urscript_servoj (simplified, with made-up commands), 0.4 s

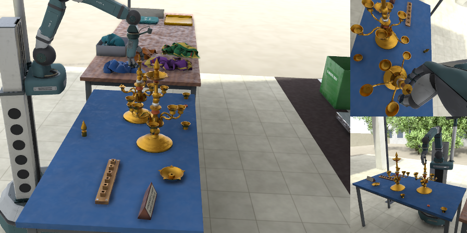R joints 13 14 100 66 129, 541 -91 321, 47 38 -80, -63 -50 -60, 32, tips 16 22 124, 21 69 125, 4 70 124. Torso joints 582. Base. Camera 260 -2044 931, 22 88 -42, 97 -22 4
servoj([0.2215, 0.2450, 1.7433, 1.1579, 2.2434])
rq_move(170)
set_thumb([0.016, 0.022, 0.124])
set_index([0.021, 0.069, 0.125])
set_middle([0.004, 0.070, 0.124])
set_torso([0.582])
set_base([0.000, 0.000, 0.0000])

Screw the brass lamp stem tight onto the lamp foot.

servoj([0.2575, 0.3163, 1.6455, 1.1806, 1.3068])
rq_move(175)
set_thumb([0.015, 0.024, 0.123])
set_middle([0.004, 0.071, 0.124])
set_base([0.000, 0.000, 0.0003])
